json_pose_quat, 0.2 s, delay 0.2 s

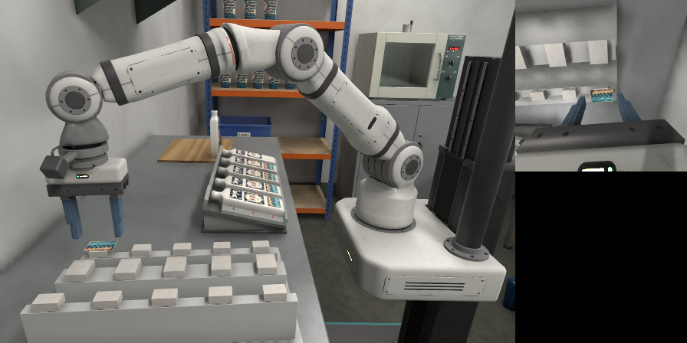R 669 300 81, -1 0 -100, 99 11 -1, 57. Base. Camera 405 810 383, -1 -94 -35, -100 0 2
{"arm": {"position": [0.669, 0.300, 0.081], "rotation": [0.001, -0.666, -0.746, 0.003], "gripper": 0.057}, "base": [0.000, 0.000, 0.000]}

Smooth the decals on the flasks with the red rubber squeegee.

{"arm": {"position": [0.670, 0.296, 0.062], "rotation": [0.003, -0.677, -0.736, 0.000], "gripper": 0.052}}
